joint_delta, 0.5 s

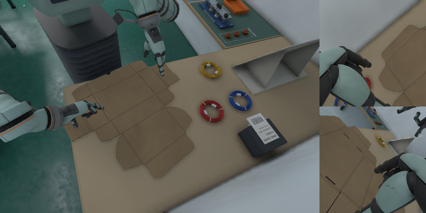R joints 54 44 -22 73 132 -104 -33, 555 -197 123, 0 21 -98, 0 98 21, 61, tips 13 -11 103, 13 89 104, 5 37 63. L joints 70 26 -32 101 84 -139 106, 557 60 226, 0 0 -100, -100 0 0, 60, tips 13 11 103, 13 -88 104, 5 -36 63. Torso joints 227. Base. Camera 855 -199 628, -34 38 -86, 61 79 10

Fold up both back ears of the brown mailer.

R496437499384445520393474t500519489i500481488m500500500 L390547598541462742071475t500481489i500518489m500500500 B500500500
